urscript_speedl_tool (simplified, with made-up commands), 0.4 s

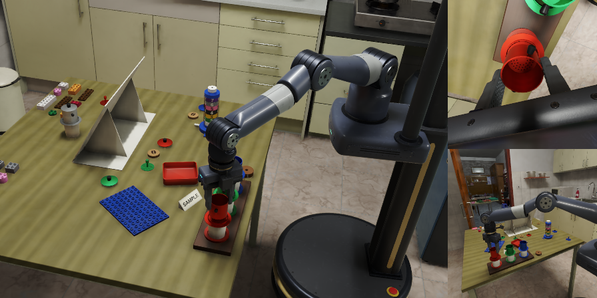R 34 891 1038, 0 100 0, 91 0 42, 52. Base. Camera 1813, 3 57 82, 100 -5 0

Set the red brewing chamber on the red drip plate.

speedl(in_tool([0.001, -0.001, 0.035, 0.00, 0.00, 0.00]), a=5)
rq_move(140)
set_base([0.000, 0.000, 0.000])
